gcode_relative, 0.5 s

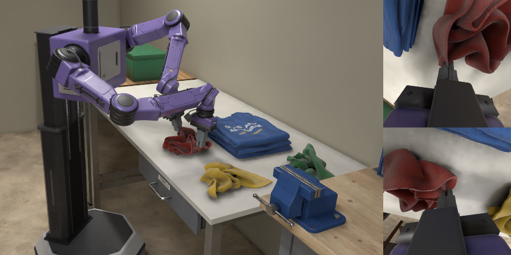R 550 -57 851, -7 2 -100, 93 -35 -7, 4. L 422 43 861, 14 31 -94, -43 -84 -34, 5. Base. Camera 930 -1586 1546, -25 90 -37, 96 28 5

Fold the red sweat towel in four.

T1 G91 G1 X-9.1 Y-6.9 Z68.1 A-0.6 B-1.3 C4.0 S0.0
T2 G91 G1 X2.3 Y14.0 Z65.0 A-5.2 B3.9 C-11.7 S2.4
